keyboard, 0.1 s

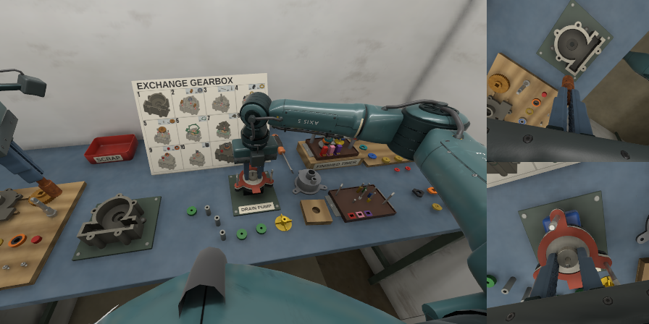R 28 418 370, 0 100 -1, 99 0 16, 27. L -378 253 228, 0 100 1, 55 1 -84, 5. Base. Head -9 45. Camera 1354, 0 70 71, 100 0 0

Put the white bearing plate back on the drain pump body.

R> f2 x27 L> x5
